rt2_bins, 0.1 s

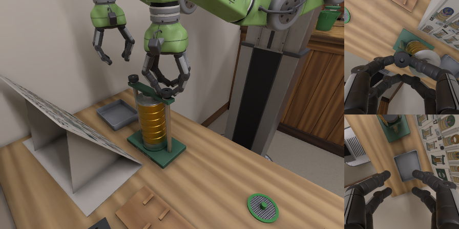R 582 -204 259, 0 0 -100, 97 -26 0, 38, tips 18 -27 147, 18 27 147, -18 27 147, -18 -27 147. L 569 37 241, 0 0 -100, 55 -83 0, 24, tips 18 20 146, 18 -20 146, -18 -6 142, -18 6 142. Camera 830 355 464, -51 -61 -60, -75 66 -3

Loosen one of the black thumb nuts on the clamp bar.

0 128 128 128 128 128 128 177 128 128 128 128 128 128 128 128 128 128 128 128 131 126 127 128 128 174 237 128 128 128 128 128 128 128 128 128 128 128 128
